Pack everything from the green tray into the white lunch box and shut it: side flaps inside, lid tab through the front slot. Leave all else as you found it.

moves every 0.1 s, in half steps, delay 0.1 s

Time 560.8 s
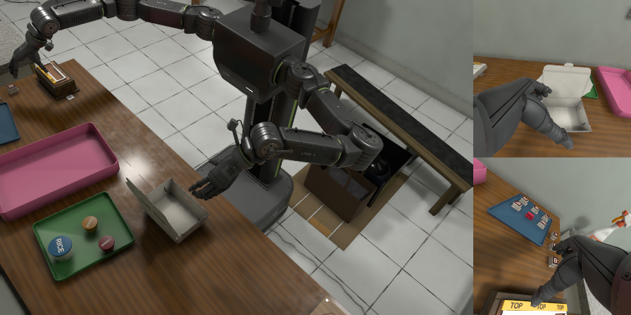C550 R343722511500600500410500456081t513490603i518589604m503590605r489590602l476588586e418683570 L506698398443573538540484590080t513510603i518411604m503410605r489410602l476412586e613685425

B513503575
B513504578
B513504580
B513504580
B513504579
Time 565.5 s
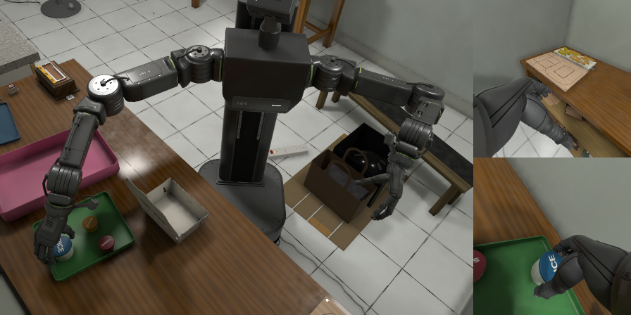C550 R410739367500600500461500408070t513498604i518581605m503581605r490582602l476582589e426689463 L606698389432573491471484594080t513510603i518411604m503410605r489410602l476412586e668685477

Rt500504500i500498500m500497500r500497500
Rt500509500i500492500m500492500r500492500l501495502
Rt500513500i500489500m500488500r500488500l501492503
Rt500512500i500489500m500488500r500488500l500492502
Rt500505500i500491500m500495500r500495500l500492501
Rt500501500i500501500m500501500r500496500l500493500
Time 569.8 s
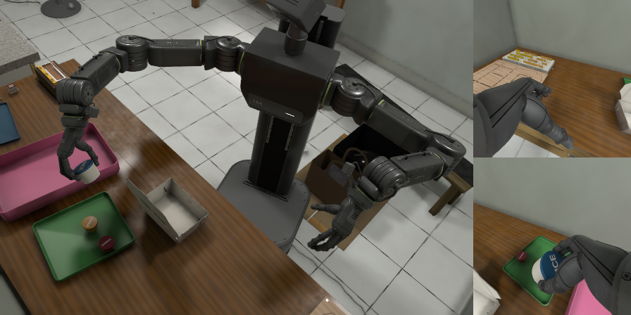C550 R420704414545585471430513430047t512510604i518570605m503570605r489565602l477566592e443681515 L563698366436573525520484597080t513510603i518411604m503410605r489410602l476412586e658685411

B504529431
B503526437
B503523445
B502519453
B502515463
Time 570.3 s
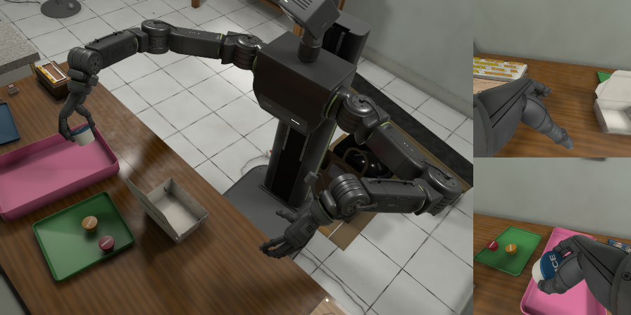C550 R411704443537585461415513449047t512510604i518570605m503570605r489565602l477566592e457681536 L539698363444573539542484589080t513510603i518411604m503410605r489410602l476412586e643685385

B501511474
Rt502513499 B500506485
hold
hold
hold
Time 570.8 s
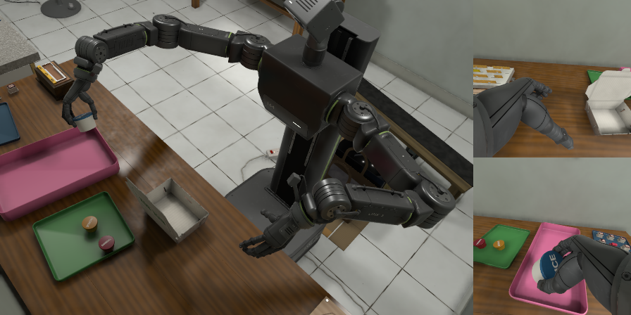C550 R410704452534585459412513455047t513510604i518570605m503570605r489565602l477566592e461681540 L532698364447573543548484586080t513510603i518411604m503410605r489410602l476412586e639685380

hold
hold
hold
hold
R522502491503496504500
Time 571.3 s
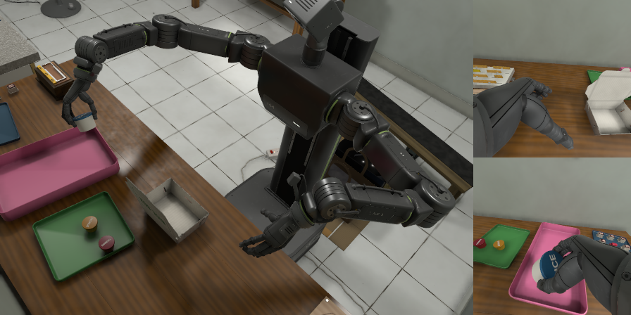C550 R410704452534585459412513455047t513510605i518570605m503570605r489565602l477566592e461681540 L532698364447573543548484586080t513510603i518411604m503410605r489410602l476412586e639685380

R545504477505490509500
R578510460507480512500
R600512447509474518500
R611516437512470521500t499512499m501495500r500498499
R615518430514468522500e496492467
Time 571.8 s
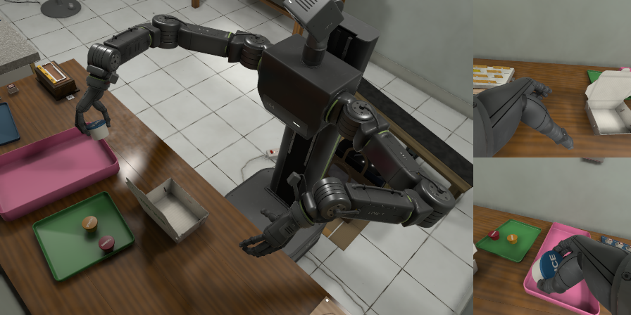C550 R425707444530590468418507444047t513510605i518570605m503570605r489564602l477566592e461682540 L532698364447573543548484586080t513510603i518411604m503410605r489410602l476412586e639685380

R615520425514466522500e495488451
R612522422514466522500
R611524421513466524500
R611524419514466525500
R611524419514466525500
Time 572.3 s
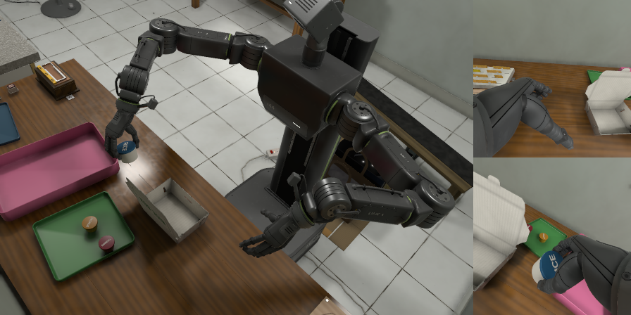C550 R449713427519597484433501426047t512510605i518570605m504570606r489564602l477566592e460680527 L532698364447573543548484586080t513510603i518411604m503410605r489410602l476412586e638686380

R610524418514466525500e508490406
R607526419513466524500e515486402
R603526422513466524500
R584530434511470519500t501513499m500495499r500499500
R559532449508478515500
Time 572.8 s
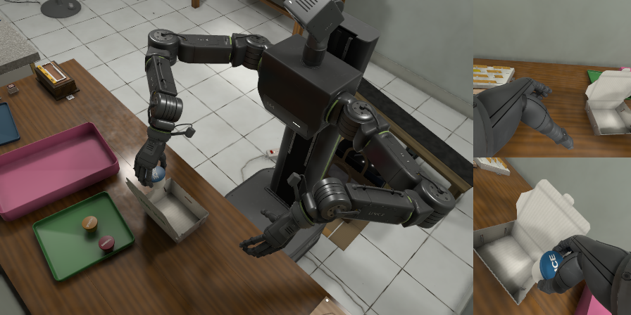C550 R470719410503600498454500411047t512510605i518570605m504570606r489564602l477566592e463678507 L532698364447573543548484586080t513510603i518411604m503410605r489410602l476412586e639685380

R532526471
hold
R503502499500498500500
hold
hold
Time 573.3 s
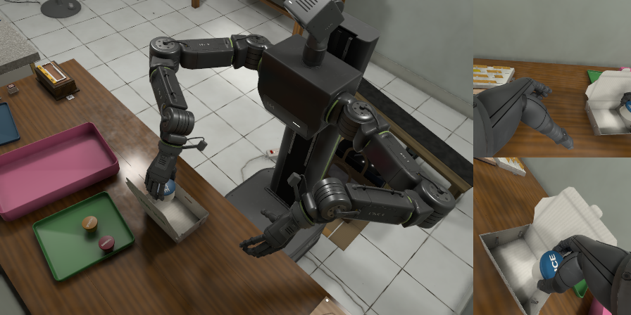C550 R474722406500600500459500409047t513510605i518570605m503570605r489564602l477566592e465679502 L532698364447573543548484586080t513510603i518411604m503410605r489410602l476412586e639685380

hold
R498514504
R497532505
R497556505
R500568504
R500572504
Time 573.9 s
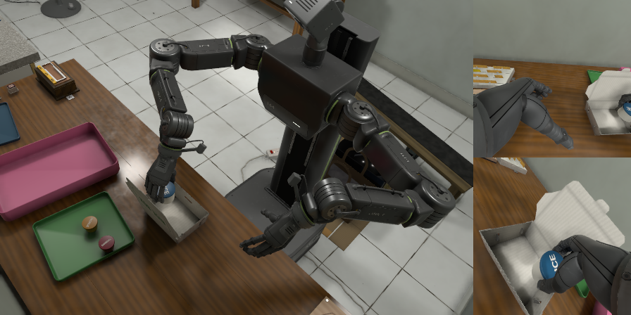C550 R474728407500600500459500409047t513510605i518570605m503570605r489564602l477566592e464683502 L532698364447573543548484586080t513510603i518411604m503410605r489410602l476412586e639685380

R501564503e500528496
R501546503
R501528503
hold
hold
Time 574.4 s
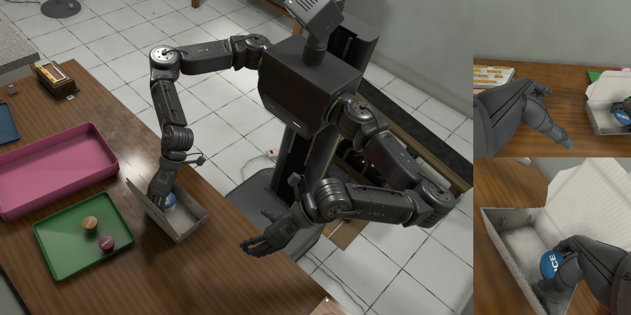C550 R474740407500600500459500409047t513510605i518570605m503570605r489564602l477566592e464687501 L532698364447573543548484586080t513510603i518411604m503410605r489410602l476412586e639685380

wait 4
R498500504
hold
hold
hold
Rt500510499i499495500m500496499r501500500
Rt500503500i500498500m500499500r501500500
Rt500499500i500501500m500501500r500501500l500501500
Rt500499500i500501500m500501500r499501500l500502500
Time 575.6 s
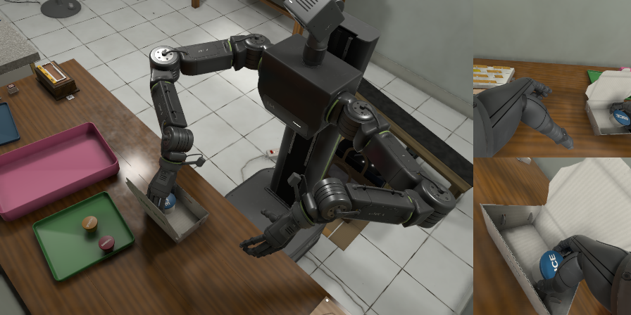C550 R473740407500600500459500409050t513508605i518571605m503571605r489565602l477568592e464687502 L532698364447573543548484586080t513510603i518411604m503410605r489410602l476412586e639685380

Rt500498500i500502500m500502500r499502500l500503500
Rt500498500i500502500m500503500r500503500l500503500
Rt500494500i500505500m500505500r500508500l500506500
Rt500493500i500505500m500505500r500511500l500509499
hold
Rl500504499
R501496503
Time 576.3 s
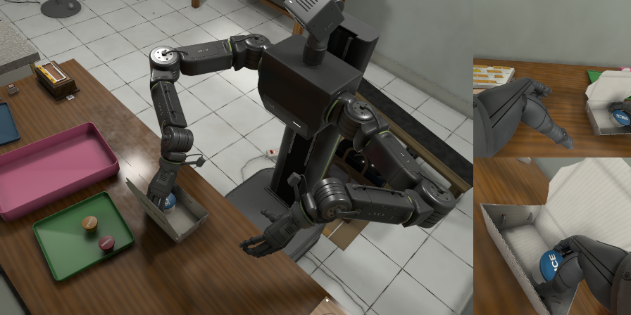C550 R473740407500600500459500409063t513501605i518577605m503577605r489577602l477578591e464687502 L532698364447573543548484586080t513510603i518411604m503410605r489410602l476412586e639685380

R501484503
R501466503
R498438504
R499416506
R495406520500508500500
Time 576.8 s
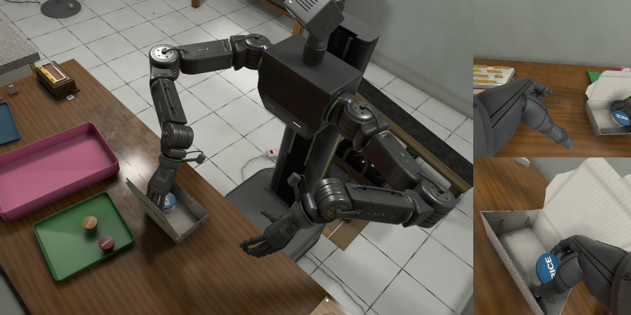C550 R473733407500600500459500409064t513500605i518577605m503577605r489578602l477579590e464684502 L532698364447573543548484586080t513510603i518411604m503410605r489410602l476412586e639685380

R487414540500518500500e495452529
R465438565500518500500
R443462583
R424484592500496500500
R410494592500484500500
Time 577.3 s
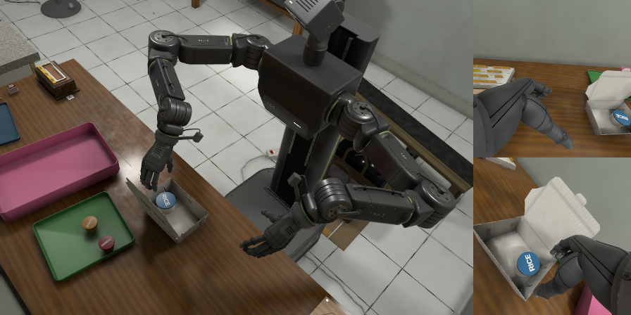C550 R467719418500600500451500413064t513500605i518577605m503577605r489578602l477579590e461678515 L533698364447573543548484586080t513510603i518411604m503410605r489410602l476412586e639685380

R404500591502476501500e491512600
R402502590502474501500
R403502588500472500500
R403502588500472500500
R403502588499472502500
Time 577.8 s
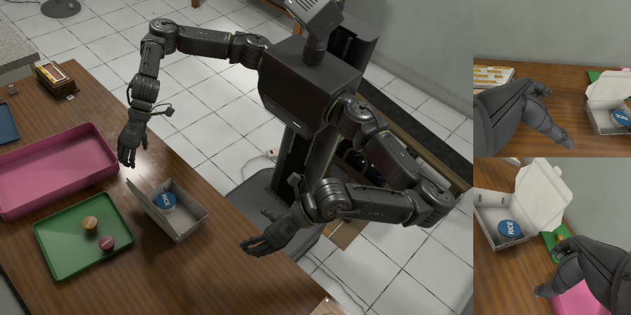C550 R447719437500600500467500405064t513500605i518577605m503577605r489578602l477579590e460681535 L532698364447573543548484586080t513510603i518411604m503410605r489410602l476412586e639685380

R402502590499472502500
R404502591499474502500
R406502592500478500500e506508532
R409504593502484501500e506504528
R411504594502490501500e505502521
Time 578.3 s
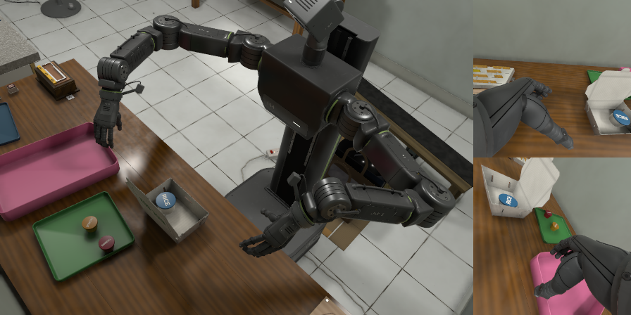C550 R426720456501600499485500401064t513500605i518577605m503577605r489578602l477579590e462684545 L532698364447573543548484586080t513510603i518411604m503410605r489410602l476412586e639685380

R413504595
R417504595
R431504582
R446504565
R469500540
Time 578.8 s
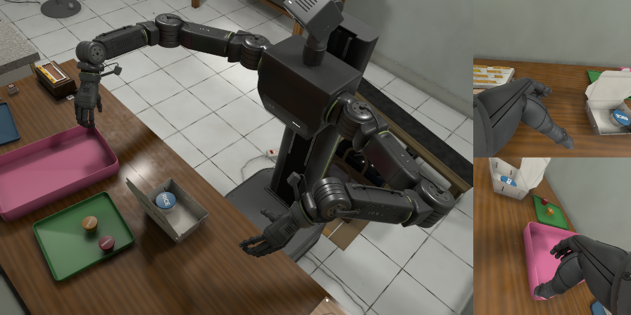C550 R408721475501600500489500401064t513500605i518577605m503577605r489578602l477579590e462686548 L532698364447573543548484586080t513510603i518411604m503410605r489410602l476412586e638685380

hold
hold
hold
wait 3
R503498499
hold
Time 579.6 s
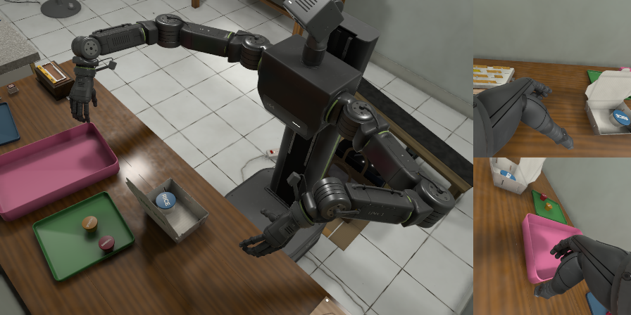C550 R405721478500600500489500401064t513500605i518577605m503577605r489578602l477579590e462686548 L532698364447573543548484586080t513510603i518411604m503410605r489410602l476412586e638685380

hold
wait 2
B500498506
B500494516
R502500501 B500489527
B500485537
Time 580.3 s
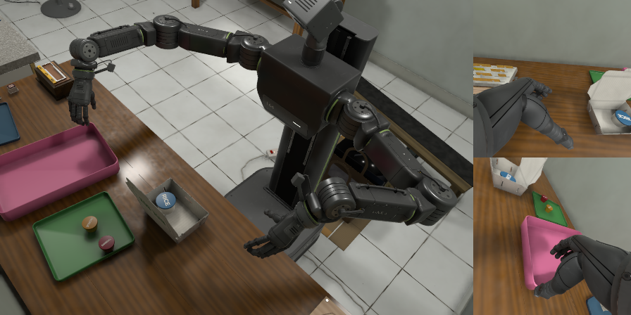C550 R405721472500600500493500400064t513500605i518577605m503577605r489578602l477579590e459686544 L537698363445573541544484588080t513510603i518411604m503410605r489410602l476412586e642685384

B500481547
B500477556
B501474563
B501472570
B501471574
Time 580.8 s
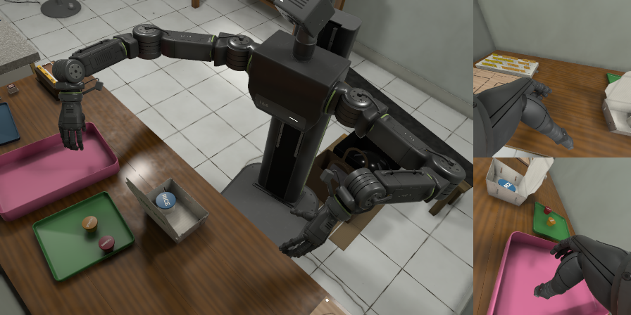C550 R406722442500600500515500401064t513500605i518577605m503577605r489578602l477579590e443686524 L558698365437573528524484596080t513510603i518411604m503410605r489410602l476412586e657685408

B501470577
B502469579
B502469579
B501469577
B501471574
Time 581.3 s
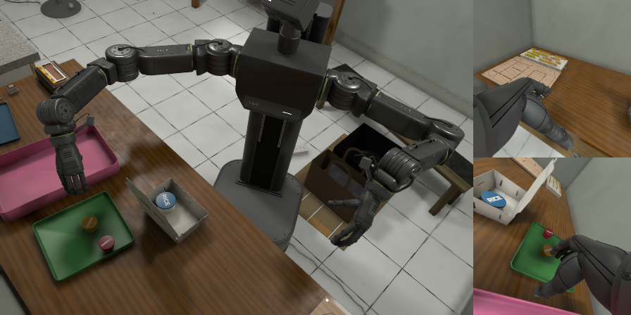C550 R418722403500600501543500410064t513500605i518577605m503577605r489578602l477579590e430686492 L587698373432573508495484599080t513510603i518411604m503410605r489410602l476412586e668685443

B501473569
B501475562
B500478554
B500482545
B500486535
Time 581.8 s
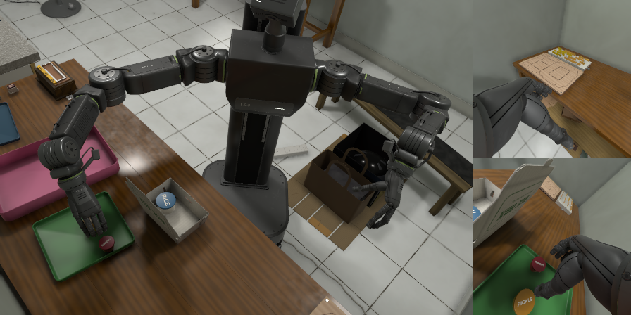C550 R435722377500600501562500422064t513500605i518577605m503577605r489578602l477579590e427686466 L605698385432573493473484595080t513510603i518411604m503410605r489410602l476412586e669685472

B500490525
B500495514
hold
hold
hold
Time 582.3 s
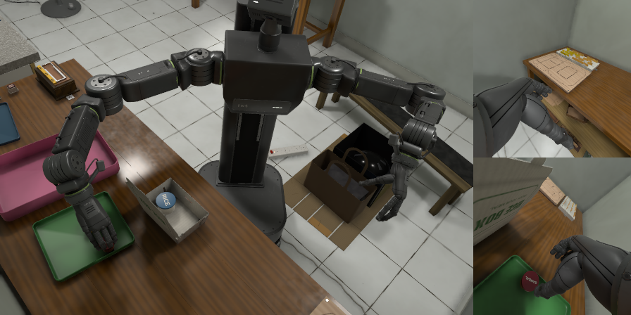C550 R440722371500600500566500425064t513500605i518577605m503577605r489578602l477579590e427686460 L609698388432573490469484594080t513510603i518411604m503410605r489410602l476412586e669685478

R501498502
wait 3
R495514506t500504500i500495500m500495500r501496500l500496501
R492532509500502500500
R488552510t500504500
R490560509498502501500t500503500i500498500m500499500
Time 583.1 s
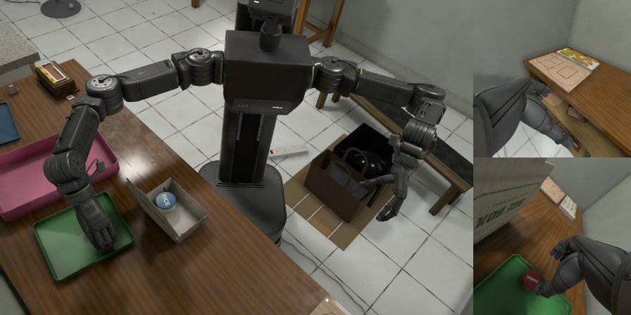C550 R439725372500600500565500424057t513504605i518573605m503573605r490574602l477575591e426687462 L609698388432573490469484594080t513510603i518411604m503410605r489410602l476412586e669685478

R495562506498502501500t500508500i500496500m500498500
R499558504t500501500i500499500m500499500
R499548504i500502500m500501500
R499538502m500501500
R501522502
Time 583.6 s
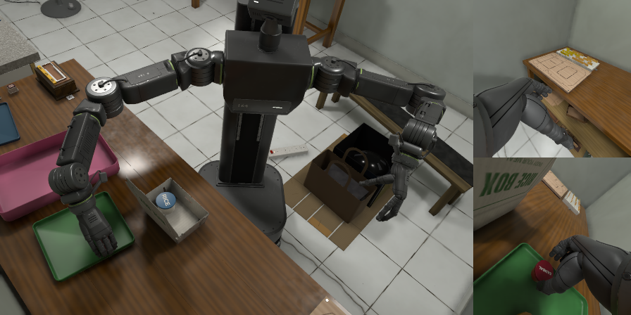C550 R438737373500600500565500424053t513507605i518572605m503572605r490574602l477575591e425692463 L609698388432573490469484594080t513510603i518411604m503410605r489410602l476412586e669685478

hold
hold
hold
Rt500502500i500497500m500497500r500497500l500496500
Rt500508500i500491500m500492500r500491500l500490500
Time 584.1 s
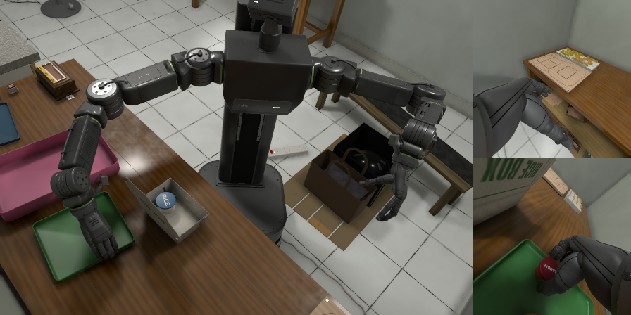C550 R438739373500600500565500424053t513506605i518572605m503572605r490573602l477573591e425692463 L609698388432573490469484594080t513510603i518411604m503410605r489410602l476412586e669685478

Rt500511500i500488500m500488500r500488500l500487500
Rt500511500i500488500m500488500r500488500l500489500
Rt500510500i500495500m500495500r500495500l500494500
Rt500503499i500500499m500501499r500496500l500499500
Rt500508498i500498499m500500499
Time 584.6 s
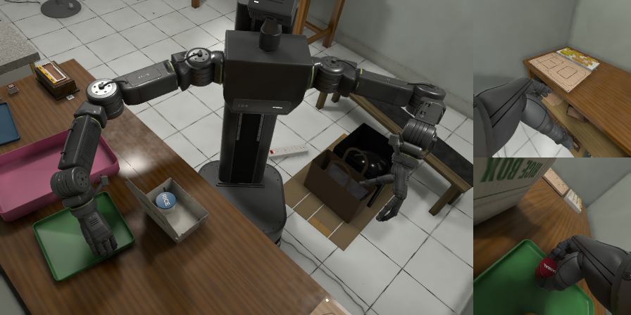C550 R438739373500600500565500424036t513514605i518563605m503563606r490560602l476559592e425692463 L609698388432573490469484594080t513510603i518411604m503410605r489410602l476412586e669685478

Rt501511498i500494499m500497499
R501496502
R501482502t500511498i499491499m500494499r500498500l500498500
R499462504t500511498l500497500
R500436506m501494499
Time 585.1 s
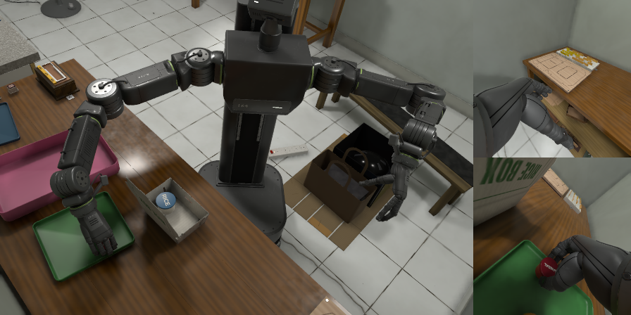C550 R438737373500600500565500424034t513515604i517562605m503562605r490557602l476559592e425691463 L609698388432573490469484594080t513510603i518411604m503410605r489410602l476412586e669685478

R498414515t501512498
R498406542e481466535 Le498500499
R493406571500502500500
R489412599500504500500
R485420615
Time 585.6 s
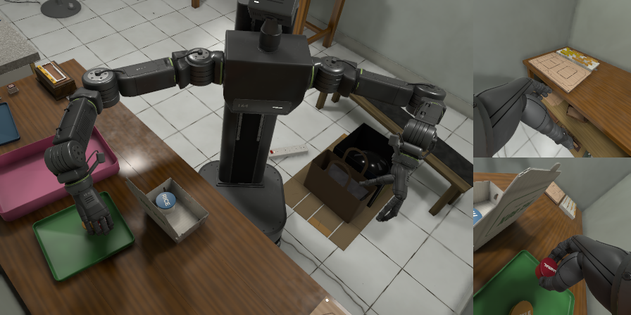C550 R436719382499600499564500423034t513515604i517562605m504562606r490556602l476557592e420685472 L609698388432573490469484594080t513510603i518411604m503410605r489410602l476412586e669685478

R489424622502504499500
R498430623502506499500
R523442622502510499500
R551458619501512498500
R583480601501516498500
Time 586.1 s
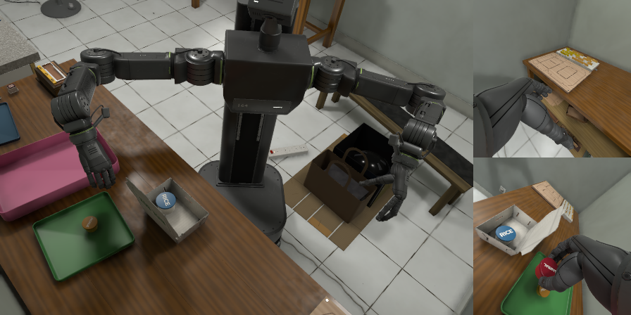C550 R438705408499600499559500419034t513515604i517562605m504562606r490556602l476557592e415685495 L609698388432573490469484594080t513510603i518411604m503410605r489410602l476412586e669685478

R608500579501520498500
R622522542502522499500
R629540507501524498500
R624552475501524498500
R618560454501524498500
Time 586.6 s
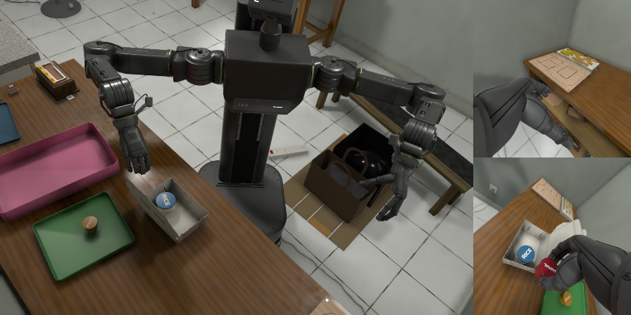C550 R462710415499600500545500411034t513515604i517562605m504562606r490556602l476557592e415685497 L609698388432573490469484594080t513510603i518411604m503410605r489410602l476412586e669685477

R612562441499524498500
R609562437499524498500e528504380 Le498500501
R595552446498520499500e532502393
R574540460498516499500
R545524477
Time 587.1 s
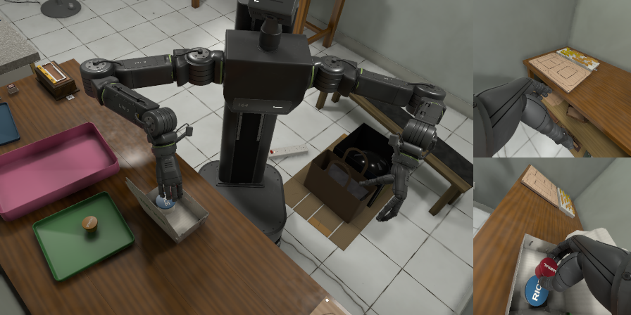C550 R483722403500600500530500404034t513515604i517562605m504562606r490556602l476557592e420686475 L609698388432573490469484594080t513510603i518411604m503410605r489410602l476412586e669686477

hold
hold
hold
hold
hold
R498506501500506500500
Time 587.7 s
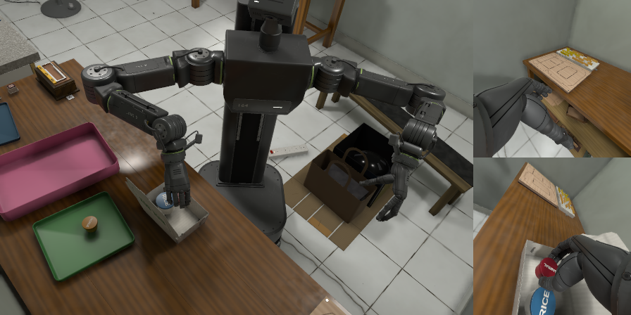C550 R486723402500600500528500404034t513515604i517562605m504562606r490556602l476557592e421686472 L609698388432573490469484594080t513510603i518411604m503410605r489410602l476412586e669686478

R496514499500512500500
R494532500500516500500
R494548500500516500500
R496560501500512500500
R498564501
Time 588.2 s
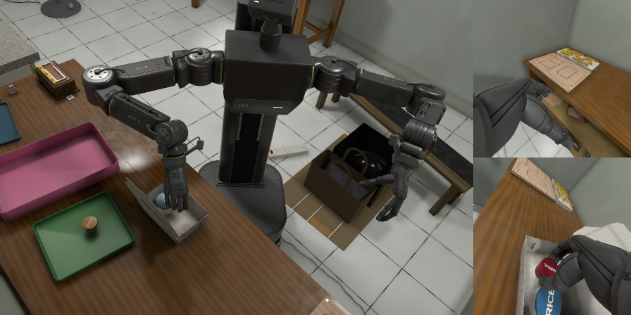C550 R485731401500600500519500402034t513515604i517562605m504562606r490556602l476557592e421688471 L609698388432573490469484594080t513510603i518411604m503410605r489410602l476412586e669686477

R498558501
R499548502
R501534502
R501522502
hold
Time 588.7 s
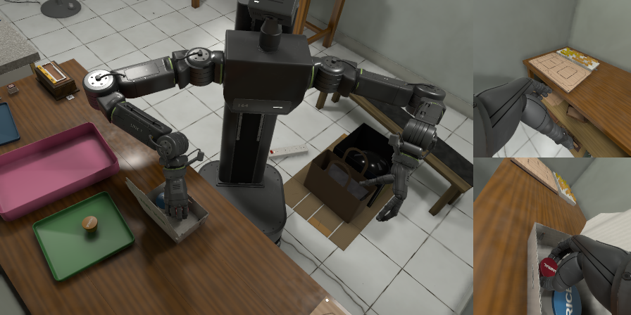C550 R485741401500600500518500402034t513515604i517562605m504562606r490556602l476557592e421691471 L609698388432573490469484594080t513510603i518411604m503410605r489410602l476412586e669686477

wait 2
Rt500509499i500495499m500497499
Rt500503500i500498500m500499500
Rt500499500i500501500m500501500r500501500l500501500
Rt500499500i500501500m500501500r500502500l500502500
Rt500499500i500502500m500502500r500503500l500503500
Rt500498500i500503500m500503500r500503500l500503500
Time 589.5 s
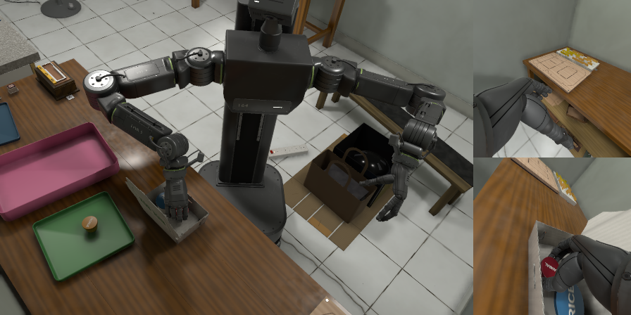C550 R485741401500600500518500402036t513514605i517563605m503562605r490557602l476559592e421691471 L609698388432573490469484594080t513510603i518411604m503410605r489410602l476412586e669686477

Rt500495500i500506500m500507500r500507500l500507500
Rr500511500l500511500
Ri500504500l501509500
Rt500499500l501506500
hold
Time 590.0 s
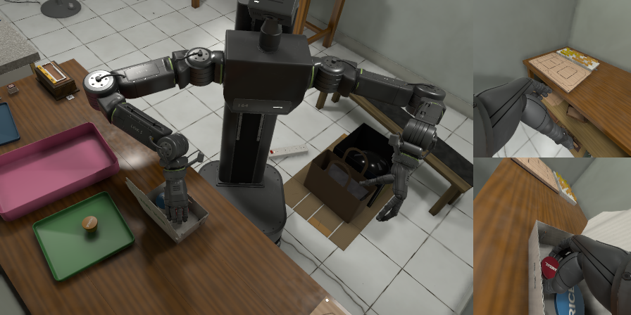C550 R485741401500600500518500402048t513509605i518569605m503570605r490569602l477571592e421691471 L609698388432573490469484594080t513510603i518411604m503410605r489410602l476412586e669686477

R501484502
R501466502
R499438502
R495416506
R480408518
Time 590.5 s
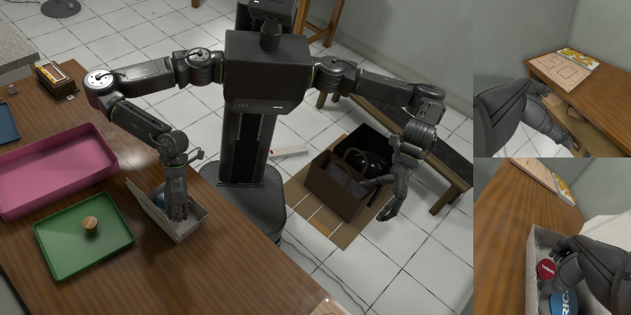C550 R485735401500600500517500402048t513509605i518570605m503570605r490570602l477572592e421689471 L609698388432573490469484594080t513510603i518411604m503410605r489410602l476412586e669686477

R460412534
R435438556
R413464575
R402484585
R396490588
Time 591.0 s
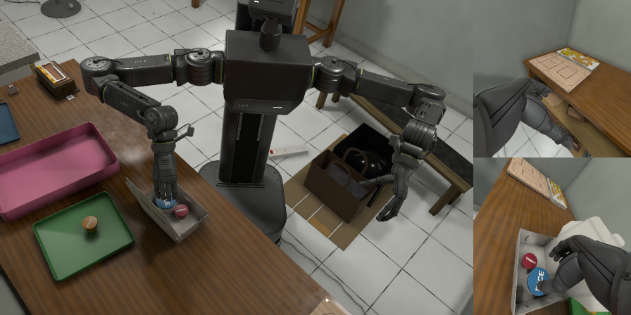C550 R473721411500600499518499402048t513509605i518570605m503570605r490570602l477572592e415686491 L609698388432573490469484594080t513510603i518411604m503410605r489410602l476412586e669686478

R392494581e495506647
R386496568e505510634 Le499498498
R381504534e508510593
R379510498e507506546
R384516459
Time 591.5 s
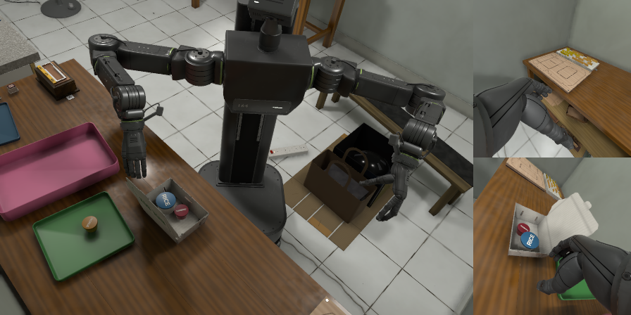C550 R450720424500600499518499402048t513509605i518570605m503570605r490570602l477572592e416687515 L609697389432573490469484594080t513510603i518411604m503410605r489410602l476412586e669685477

R396518428501498502500
R414518404
R431518391
R447518380
R457516379499498502500
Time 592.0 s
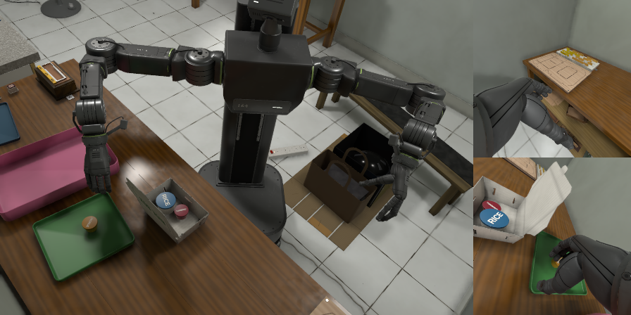C550 R430724406501600501519500402048t513509605i518570605m503570605r490570602l477572592e415687500 L609698388432573490469484594080t513510603i518411604m503410605r489410602l476412586e669685477

R469514394
R478510417
R488506449
R495502476
hold
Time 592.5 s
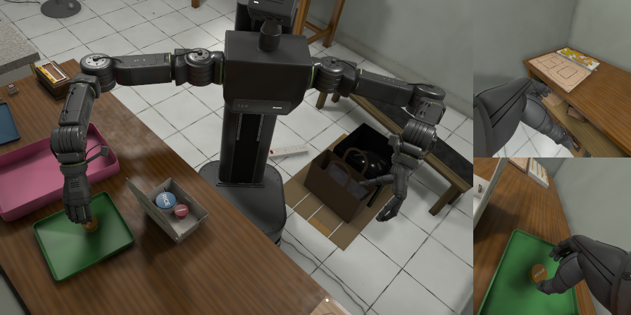C550 R424726388500600501520500402048t513509605i518570605m503570605r490570602l477572592e417687484 L609698388432573490469484594080t513510603i518411604m503410605r489410602l476412586e669685478

hold
hold
R500514500t500498500i500502500m500502500r500503500l500502500
R499528498t500497500i500503500m500503500l500501500
R498544499l500501500
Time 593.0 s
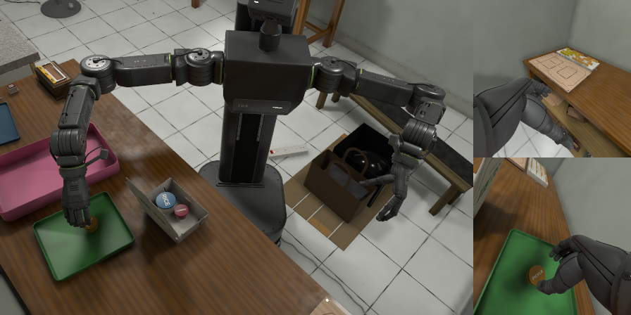C550 R423729387500600500520500402051t513507605i518571605m503571605r490572602l477574592e417687484 L609698388432573490469484594080t513510603i518411604m503410605r489410602l476412586e669685478

R498552499l500501500
R500554500
R501550502
R501540502
R501530502
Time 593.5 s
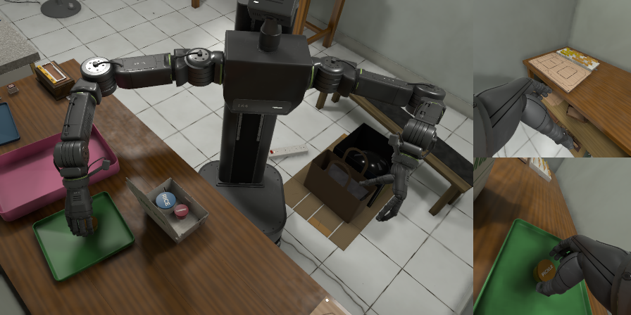C550 R423739387500600500520500402054t513506605i518572605m503573605r490573602l477575592e417689483 L609698388432573490469484594080t513510603i518411604m503410605r489410602l476412586e669685478

R501518502
hold
hold
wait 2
Rt500505500i500495500m500494500r500494500l500495500
Rt500511500i500489500m500489500r500489500l500489500
